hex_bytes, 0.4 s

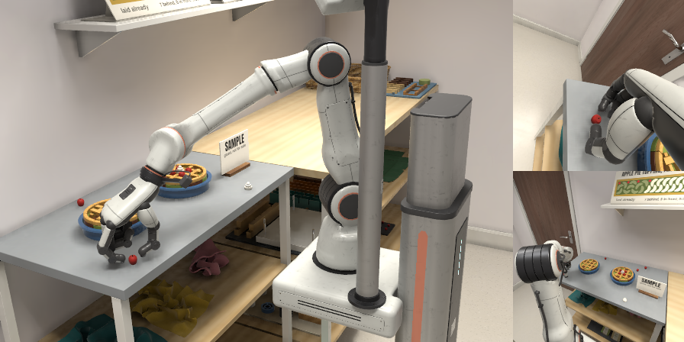R -322 693 1265, 1 100 0, -87 1 -49, 16, tips 24 40 154, 24 93 157, 8 61 105, -14 57 94, -31 55 85. Base. Camera 1564, -1 35 94, 100 4 0

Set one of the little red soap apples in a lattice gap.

801805823800800800E627FF8287F68017E0801800800800800800800800800800800800800
